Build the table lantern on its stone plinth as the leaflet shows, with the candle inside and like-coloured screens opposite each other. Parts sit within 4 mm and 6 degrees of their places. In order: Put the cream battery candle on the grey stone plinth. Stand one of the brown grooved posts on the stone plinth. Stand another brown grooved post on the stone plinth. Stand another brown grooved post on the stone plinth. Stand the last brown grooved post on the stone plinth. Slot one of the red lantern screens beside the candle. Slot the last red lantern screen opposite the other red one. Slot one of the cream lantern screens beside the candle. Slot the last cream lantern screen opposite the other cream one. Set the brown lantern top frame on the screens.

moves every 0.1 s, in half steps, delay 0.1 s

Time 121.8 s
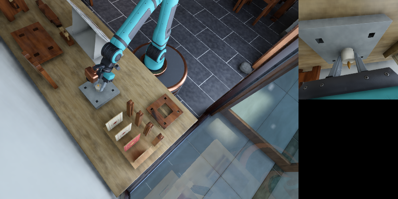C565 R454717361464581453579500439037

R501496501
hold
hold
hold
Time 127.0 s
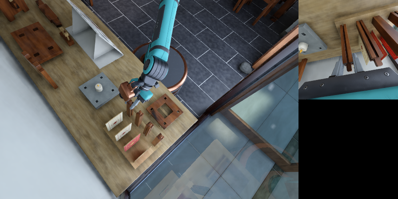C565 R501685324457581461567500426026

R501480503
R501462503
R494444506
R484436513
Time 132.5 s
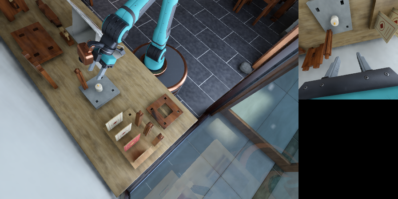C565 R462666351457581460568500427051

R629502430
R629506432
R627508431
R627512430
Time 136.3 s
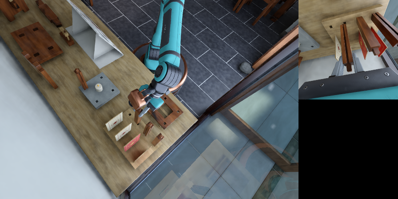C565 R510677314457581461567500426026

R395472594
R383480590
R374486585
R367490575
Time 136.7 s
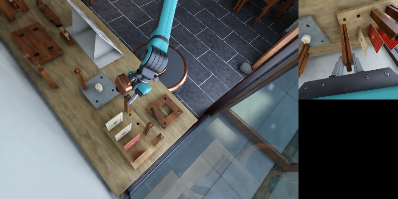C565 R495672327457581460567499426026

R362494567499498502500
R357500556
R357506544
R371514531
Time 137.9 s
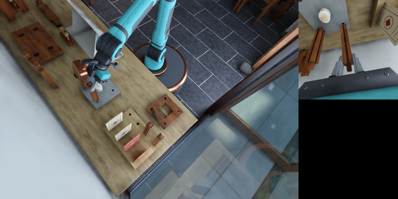C565 R453678342457581460568500427026

hold
R501500503
R501504503
R501510503
R501516503
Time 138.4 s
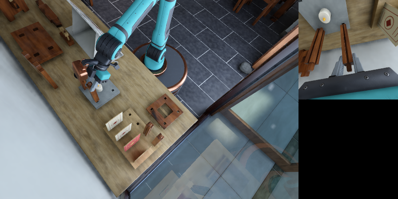C565 R453679342457581460568500427026

R501522503
R501524503
R502520501
R502514504
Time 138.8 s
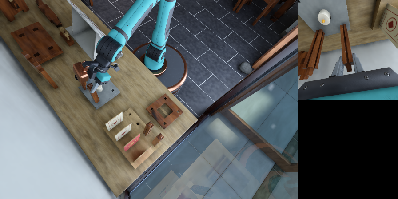C565 R453683342457581460568500427026

R502508504
hold
hold
hold
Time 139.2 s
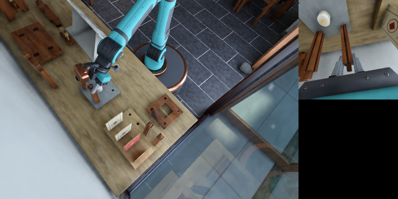C565 R453684342457581460568500427026

R502500501500500500524
hold
hold
R501496503
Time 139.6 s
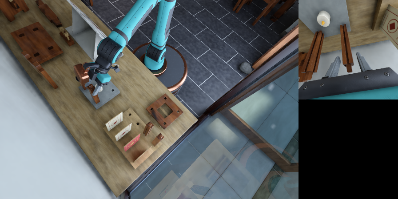C565 R453684342457581460568500427050

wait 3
R504480505
R507460507
R510438510
R517424511500498500500
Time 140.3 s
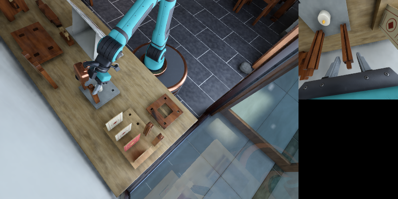C565 R453682342457581460568500427050

R532426500500492500500
R548434487500482500500
R563448473500472500500
R569458466500460500500
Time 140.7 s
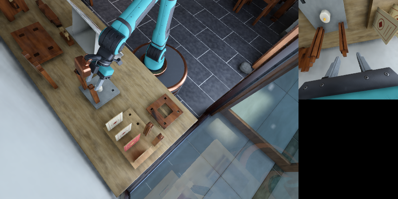C565 R458671341459581458572500431050

R573468463500454500500
R573474463499450499500
R575478462499450499500
R575482461499450498500
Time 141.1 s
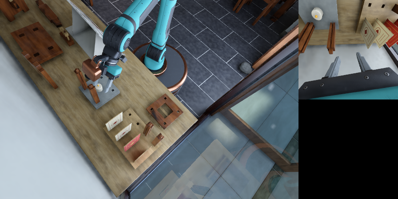C565 R469666335470581450587501450050

R574484462499450498500
R575486461499448498500
R574488460499448498500
R577490461499448498500
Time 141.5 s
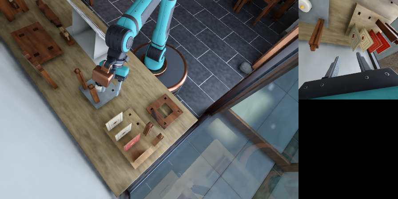C565 R481664329485581444597500475050

R575492462498448501500
R576496461498448501500
R575498461500450498500
R574500459500450498500
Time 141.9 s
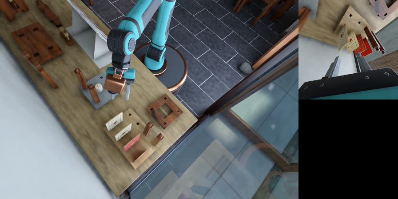C565 R492663322501581441600501502050

R572502461500450498500
R573506462498448498500
R571512461498448498500
R570514461500448498500
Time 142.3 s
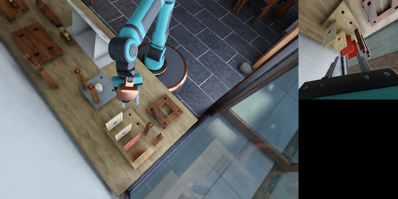C565 R504664316517581444596500529050

R570520462500448500500
R567526463500450500500
R565534462499454497500
R561542462499460497500
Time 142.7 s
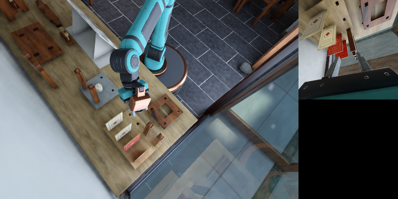C565 R514667309531581451584500554050

R549542468499472497500
R534536475500482500500
R519522488500492500500
hold
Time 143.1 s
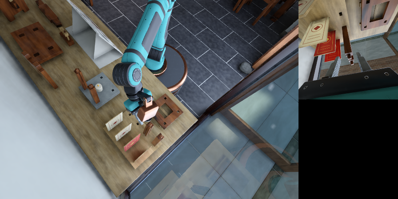C565 R522674304539581456575500566050

hold
hold
hold
R509510494
R516526487
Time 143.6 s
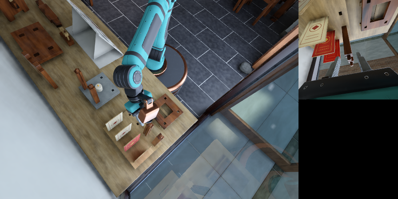C565 R522675304539581456574500567050

R524542478
R526548474
R524542478
R518532483
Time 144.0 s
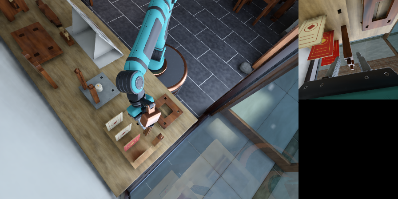C565 R524680301539581457574500567050

hold
R507508497
hold
R502498501500500500460
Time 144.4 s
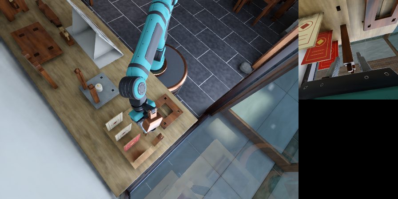C565 R527685298539581456574500567050

R502498501500500500460
R501498503500500500463
hold
hold
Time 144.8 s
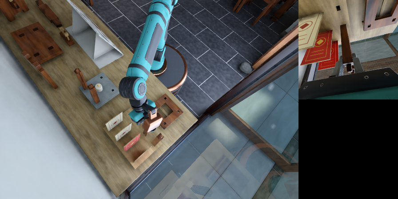C565 R527685298539581457574500567026

hold
R502482501
R501464503
R498448506
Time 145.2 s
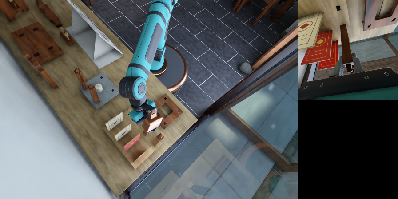C565 R527684298539581457574500567026

R492442516500504500500
R477448532500514500500
R460458551500524500500
R450468561499536502500
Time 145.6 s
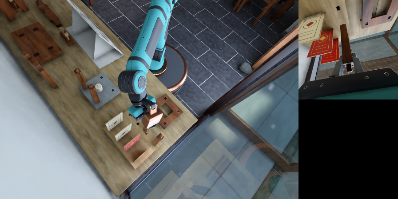C565 R525677300538581455577499564026

R447476564499544502500
R446482562499548502500
R447486562500550500500
R446488563500550500500
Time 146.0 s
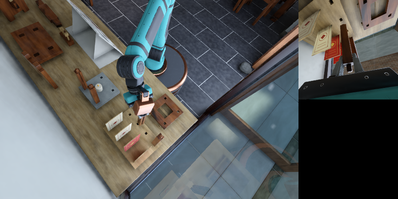C565 R517673310527581448589500545026

R447488564500550500500
R446490564500550502500
R444492565500550502500
R445492566500550502500
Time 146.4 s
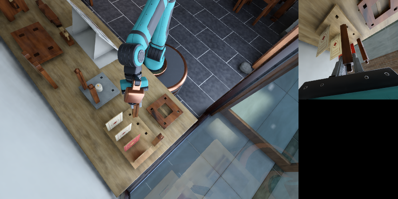C565 R509672318514581443597499523026

R444494566500550502500
R446494566500552502500
R446496566500552500500
R447496568500550500500
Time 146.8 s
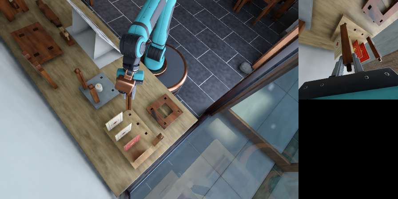C565 R500672328498581441600500495026

R445496570500550500500
R444498569501550502500
R445498569501550502500
R445500569501552502500
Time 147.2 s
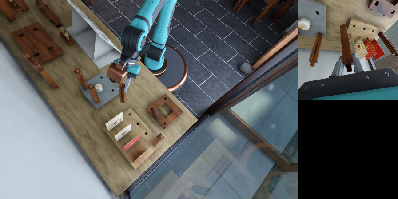C565 R490672340480581445594499465026

R446500570501552502500
R445504571501552502500
R446508573501550502500
R447514572500542500500
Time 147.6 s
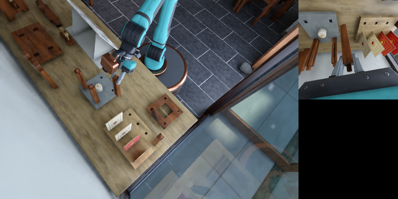C565 R481672350466581452581499441026

R451520567500534500500
R465526549
R480528530502512501500
R492520514
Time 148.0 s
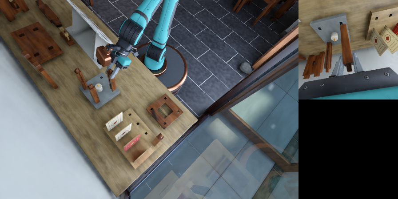C565 R474676360458581459569499428026

hold
hold
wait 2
R502500501
R502504501
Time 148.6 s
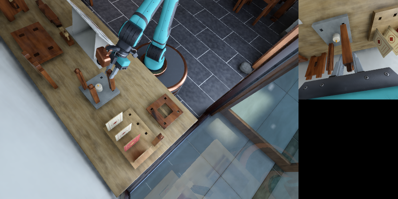C565 R474678361457581460568500427026

R502510501
R502516501
R502522501
R502524501
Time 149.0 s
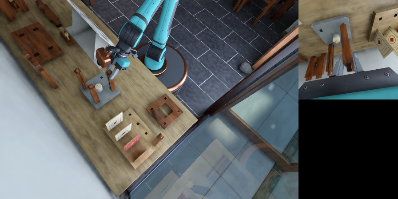C565 R474680360457581460568500427026

R502522501
R502516501
hold
hold
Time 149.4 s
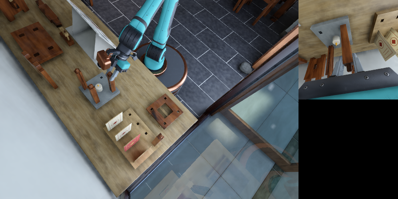C565 R473684360457581460568500427026

hold
hold
R502498501500500500525
hold
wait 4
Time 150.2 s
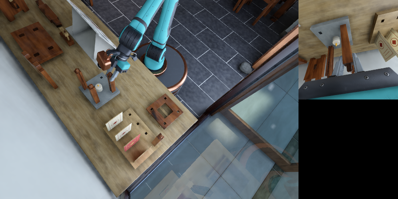C565 R474684360457581460568500427026

hold
hold
hold
hold
